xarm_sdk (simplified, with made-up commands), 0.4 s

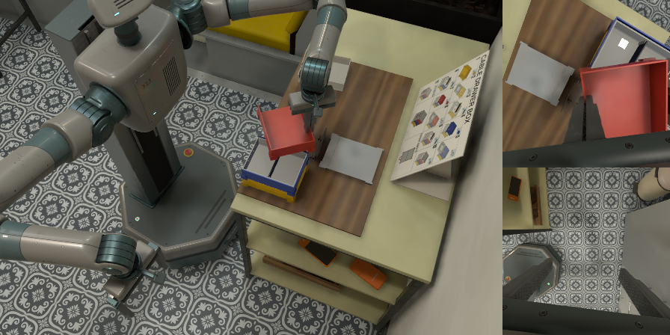R 442 -510 260, 0 0 -100, 0 -100 0, 128. L 545 163 184, 0 0 -100, -71 -70 0, 2. Base. Camera 881 -627 1439, -29 40 -87, 85 52 -4
right.set_servo_cartesian([442.1, -510.4, 260.4, -179.9, 0.1, 0.0])
right.set_gripper_position(850)
left.set_servo_cartesian([544.9, 163.3, 183.7, 179.9, 0.1, -45.5])
left.set_gripper_position(13)
base.move(0.0, 0.0, 0.0)

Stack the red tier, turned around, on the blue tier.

right.set_servo_cartesian([442.0, -510.3, 260.6, -179.9, 0.2, 0.0])
left.set_servo_cartesian([535.4, 148.6, 186.4, 180.0, 0.1, -24.7])
left.set_gripper_position(0)
base.move(0.0, 0.1, 0.0)
